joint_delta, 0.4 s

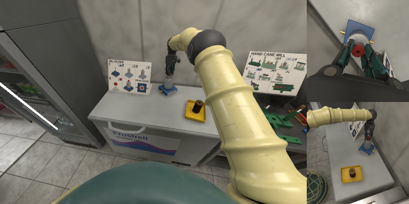R joints 116 -18 6 42 3 -73 150, 975 84 202, 0 0 -100, -73 68 0, 31. Torso joints 665. Camera 130 20 657, 69 17 -70, 24 -97 0

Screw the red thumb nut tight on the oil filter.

R500525567507423505081515
